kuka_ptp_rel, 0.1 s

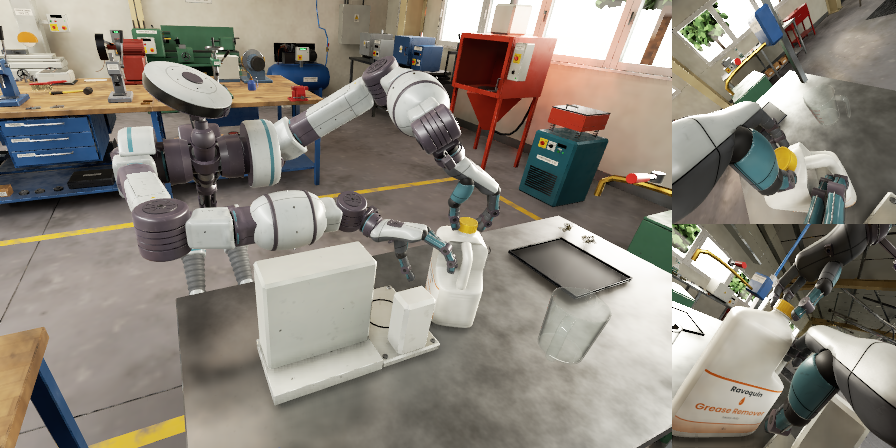R joints 125 -5 -92 86 -161 56 -99, 768 457 148, 50 36 -79, 64 46 62, 100, tips 21 -2 153, 30 118 155, 6 119 154. L joints 2 132 31 88 88 -86 94, 774 543 270, -1 1 -100, -30 -95 0, 40, tips 22 -27 153, 30 -87 154, 6 -88 155. Torso joints 329. Camera 1364 -77 699, -79 36 -49, 39 92 4

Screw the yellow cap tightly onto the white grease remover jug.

R: PTP_REL {A1 -0.03, A2 -0.04, A3 -0.02, A4 0.00, A5 -0.05, A6 0.02, A7 0.03}
L: PTP_REL {A1 1.00, A2 -2.44, A3 0.53, A4 1.39, A5 -0.92, A6 3.52, A7 -7.02}
L: GRIP(25.5)
